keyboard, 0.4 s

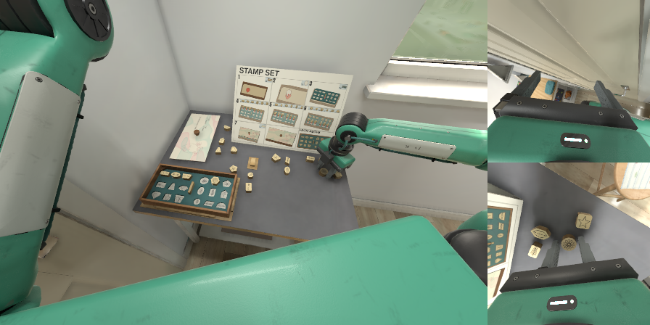R 304 539 378, -1 100 0, 44 0 -90, 38. L -329 -207 41, -66 52 -54, 0 72 69, 110. Base. Head -12 52. Camera 560, 0 79 61, 100 0 0

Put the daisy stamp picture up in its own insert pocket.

R> r4 x15
